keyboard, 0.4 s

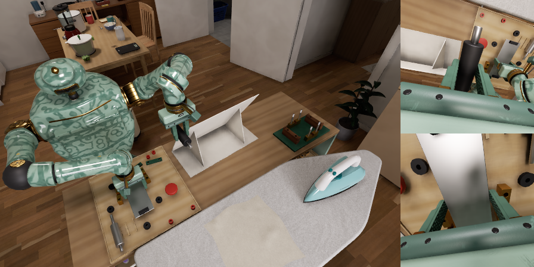R -332 832 484, 0 100 0, -86 0 -50, 79. L -103 556 536, -1 100 -1, -85 -1 -53, 31. Base. Camera 889, -5 72 69, 100 6 0

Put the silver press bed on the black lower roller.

R> a12 r84 s12 e9 x10 L> x31
